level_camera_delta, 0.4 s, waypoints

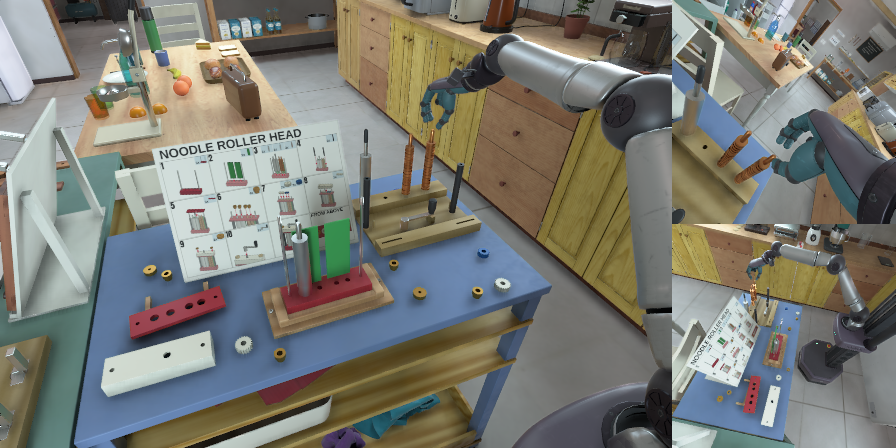R 234 410 943, -11 98 14, -56 -18 81, 22, tips 15 28 124, 23 65 125, 6 66 125, -10 40 66, -21 39 59. Base. Camera 645, -2 61 79, 100 3 0

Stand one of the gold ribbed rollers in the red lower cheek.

R501506502500500500501t500501500i500500500m500501500l500500500
